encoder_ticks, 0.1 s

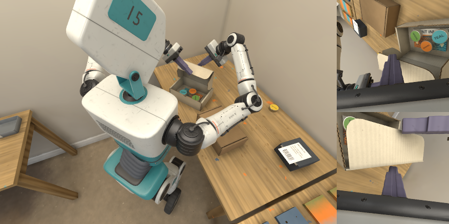R joints 82 28 -56 74 100 -86 50, 568 -50 210, 6 64 -77, 6 77 64, 0. L joints 112 38 -101 104 -52 43 -130, 463 -37 228, 10 -74 -66, 13 67 -73, 0. Torso joints 265. Base. Camera -183 -330 794, 49 35 -80, 52 -85 -6
2983,2368,1407,2885,3190,1067,2616,0,3321,2479,897,3229,1453,2540,565,0,265,0,0,2048

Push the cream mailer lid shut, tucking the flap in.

2951,2415,1407,3000,3194,1093,2672,0,3374,2440,818,3284,1365,2507,667,0,265,0,0,2048
